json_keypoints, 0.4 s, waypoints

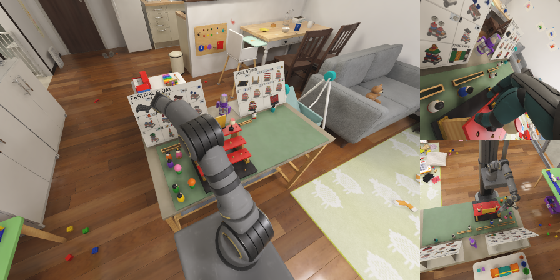R 557 -26 193, -16 -5 -99, 33 -94 0, 23, tips 13 15 104, 13 64 105, 5 37 62. Base. Camera 11 126 728, 60 -28 -74, -42 -91 0
{"arm": {"points": [575.7, -19.2, 311.4, 549.8, -5.6, 193.0, 564.0, -45.9, 193.0], "thumb": [12.5, 14.9, 104.5], "index": [12.6, 63.7, 105.4], "middle": [5.4, 36.8, 61.8]}, "base": [0.0, 0.0, 0.000]}

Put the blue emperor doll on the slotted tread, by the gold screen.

{"arm": {"points": [612.2, -99.7, 214.2, 578.8, -88.4, 97.5, 592.1, -128.7, 97.6], "thumb": [12.6, 14.6, 104.5], "index": [12.6, 63.8, 105.4], "middle": [5.5, 36.8, 62.0]}, "base": [0.0, -0.1, 0.000]}
